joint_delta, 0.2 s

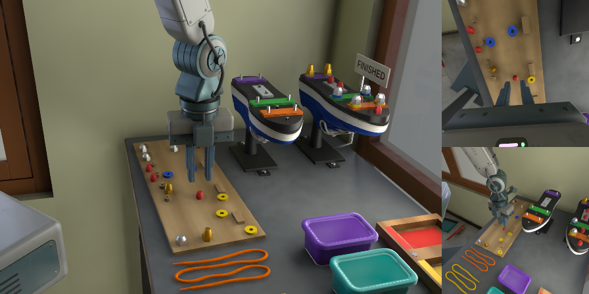R joints 20 36 5 120 -6 24 -56, 475 -120 822, 1 0 -100, 71 -70 1, 21. Torso joints 511. Base. Camera -107 -527 1229, 76 47 -44, 54 -84 3

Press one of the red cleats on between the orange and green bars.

R499507499500499493501500 B500500500
